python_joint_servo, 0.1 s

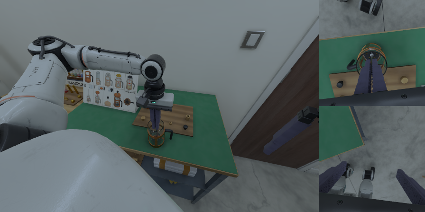R joints 115 34 -93 101 -67 97 -112, 421 -128 235, 0 0 -100, 0 -100 0, 128. L joints 120 67 -115 128 101 -85 -91, 348 273 122, 0 0 -100, -50 86 0, 4. Torso joints 365. Base. Head 42 40. Camera 132 56 492, 57 51 -64, 67 -74 0
right.servo_j([2.010, 0.587, -1.624, 1.762, -1.174, 1.687, -1.953])
right.gripper.move(0.128)
left.servo_j([2.091, 1.162, -1.999, 2.237, 1.761, -1.492, -1.590])
left.gripper.move(0.004)
torso.move(0.365)
base.move(0.000, 0.000, 0.000)
head.move(0.736, 0.699)

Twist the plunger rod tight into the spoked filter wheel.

right.servo_j([2.009, 0.585, -1.625, 1.759, -1.174, 1.687, -1.954])
left.servo_j([2.069, 1.170, -1.990, 2.242, 1.746, -1.489, -2.068])
left.gripper.move(0.000)
head.move(0.733, 0.700)
